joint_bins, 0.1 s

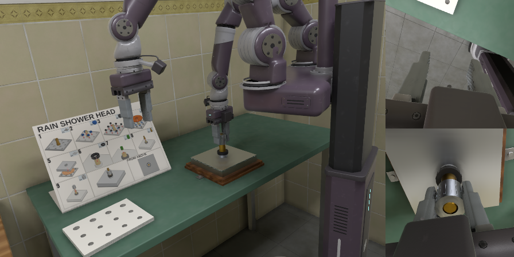R joints -51 35 41 90 1 14 -115, 283 89 115, 0 1 -100, 25 97 1, 34. L joints 57 11 29 99 1 42 -58, 261 492 311, 0 -1 -100, -1 -100 1, 52. Torso joints 854. Base. Camera -315 974 510, 61 -73 -31, -79 -61 -10

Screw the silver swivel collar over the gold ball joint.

128 129 127 127 129 130 107 0 128 128 128 128 128 128 128 142 128 128 128 128
